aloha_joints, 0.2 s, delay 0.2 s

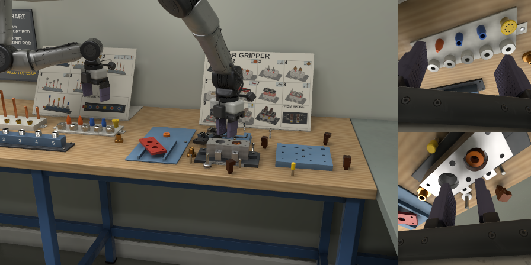R joints -2 75 -48 87 71 -41 13, 267 -579 97, 1 -1 -100, -1 -100 1, 30. L joints -12 3 -49 111 -7 -100 47, 200 -11 125, 0 0 -100, 0 -100 0, 94. Torso joints 602. Base. Camera -744 -1335 573, 71 61 -36, 65 -76 0
[-0.214, 0.049, -0.847, 1.934, -0.129, -1.754, 0.817, 1.00, -0.028, 1.316, -0.845, 1.514, 1.234, -0.708, 0.224, 0.31, 0.602, 0.000, 0.000, 0.000]

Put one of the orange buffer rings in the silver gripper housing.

[-0.214, 0.049, -0.847, 1.935, -0.130, -1.755, 0.817, 1.00, -0.225, 1.407, -0.891, 1.781, 0.895, -0.585, 0.659, 0.30, 0.602, 0.000, 0.000, 0.000]
